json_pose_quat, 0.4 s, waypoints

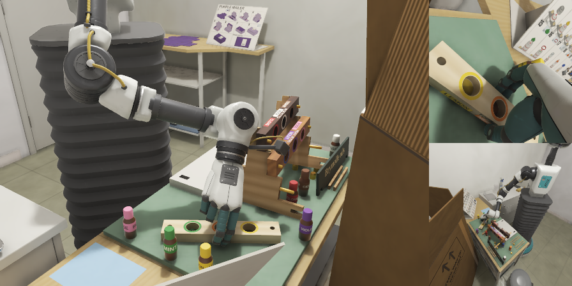R 195 -570 32, -22 8 -97, -25 -97 -2, 47, tips 15 15 125, 24 78 126, 6 78 125, -10 43 56, -22 41 51. Base. Camera 54 -1149 513, 19 88 -43, 98 -22 0
{"arm": {"position": [0.195, -0.570, 0.032], "rotation": [0.025, -0.985, 0.125, 0.117], "gripper": 0.047, "thumb": [0.015, 0.015, 0.125], "index": [0.024, 0.078, 0.126], "middle": [0.006, 0.078, 0.125], "ring": [-0.010, 0.043, 0.056], "little": [-0.022, 0.041, 0.051]}, "base": [0.000, 0.000, 0.000]}

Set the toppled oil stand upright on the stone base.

{"arm": {"position": [0.195, -0.570, 0.038], "gripper": 0.053, "thumb": [0.015, 0.012, 0.125], "index": [0.024, 0.081, 0.126], "middle": [0.006, 0.082, 0.125], "ring": [-0.010, 0.042, 0.064], "little": [-0.022, 0.039, 0.056]}}
